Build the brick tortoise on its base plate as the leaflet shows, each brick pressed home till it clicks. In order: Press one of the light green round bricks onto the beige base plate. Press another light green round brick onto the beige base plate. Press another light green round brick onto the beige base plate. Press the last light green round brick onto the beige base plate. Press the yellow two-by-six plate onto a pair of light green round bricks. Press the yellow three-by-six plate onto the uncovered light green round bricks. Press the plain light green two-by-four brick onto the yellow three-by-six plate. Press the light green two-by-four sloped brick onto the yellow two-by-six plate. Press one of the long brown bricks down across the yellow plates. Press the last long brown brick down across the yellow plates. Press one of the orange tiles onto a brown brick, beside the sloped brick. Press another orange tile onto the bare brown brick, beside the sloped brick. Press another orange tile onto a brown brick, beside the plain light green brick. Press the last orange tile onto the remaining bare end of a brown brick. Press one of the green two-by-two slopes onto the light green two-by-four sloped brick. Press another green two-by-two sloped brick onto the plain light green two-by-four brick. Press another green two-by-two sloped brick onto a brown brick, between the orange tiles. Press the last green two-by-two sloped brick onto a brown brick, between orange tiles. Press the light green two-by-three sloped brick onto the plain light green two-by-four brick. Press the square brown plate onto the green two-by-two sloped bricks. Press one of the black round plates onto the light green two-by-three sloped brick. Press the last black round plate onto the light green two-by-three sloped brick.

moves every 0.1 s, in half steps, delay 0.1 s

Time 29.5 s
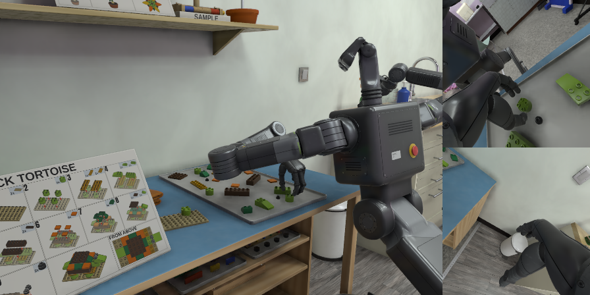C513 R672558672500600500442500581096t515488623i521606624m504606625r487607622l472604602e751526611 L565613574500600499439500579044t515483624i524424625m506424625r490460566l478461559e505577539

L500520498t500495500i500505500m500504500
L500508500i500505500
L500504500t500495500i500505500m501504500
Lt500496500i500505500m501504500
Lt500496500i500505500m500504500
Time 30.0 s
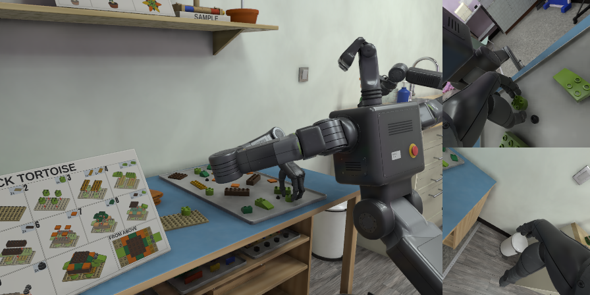C513 R672558672500600500442500581096t515488623i521606624m504606625r487607622l472604602e751526611 L565618574500600500439500579034t515478624i524429625m506428625r490460566l478461559e506579538

L500496498t500496500i500505500m500504500
Lt500496500i500506500m500504500
L500494500t500501500i500501500m500504501
L498492500t500498499i500502499m499500500
L498488500t501487497i499506498m500504498r500500499l501500499
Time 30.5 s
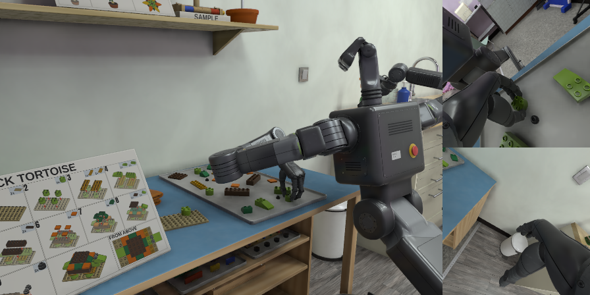C513 R672558672500600500442500581096t515488623i521606624m504606625r487607622l472604602e751526611 L565617574500600500439500579027t515476625i524434626m507433625r490460566l478461559e506579538

L498476499t502475493i498511497m500508496r500500497l501500497
L497464497t503470490i498515495m500512495
L486452491500492500500r500500497
L470450485500484500500i498516495m499513495r500500497l501500497
L446462472500474500500i497516495
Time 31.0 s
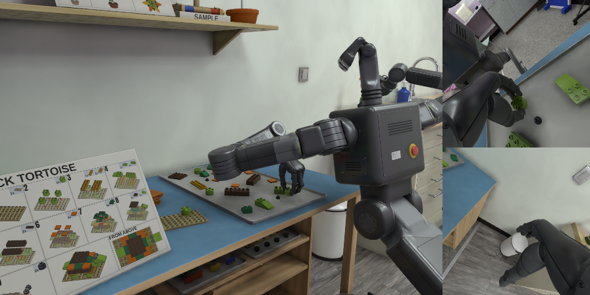C513 R672558672500600500442500581096t515488623i521606624m504606625r487607622l472604602e751526611 L564611574500600500438500578024t515473624i525435625m506434625r490460563l479461557e505576538

L429480459500466500500r500500497
L417494452500462500500r500500497l500500498
L410498449500460500500
L406500448500462500500
L399498448500462500500r499499498l500499499
